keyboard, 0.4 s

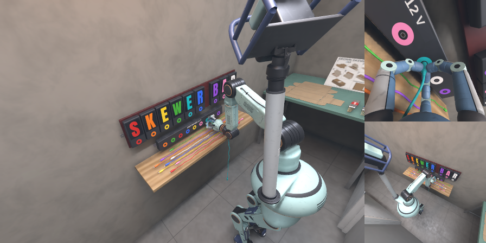R 133 795 1153, -57 6 82, 69 -50 52, 6, tips 0 -13 132, 8 5 133, -8 7 133. Base. Camera 1661, -6 56 83, 99 10 0

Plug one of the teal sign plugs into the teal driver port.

> z17
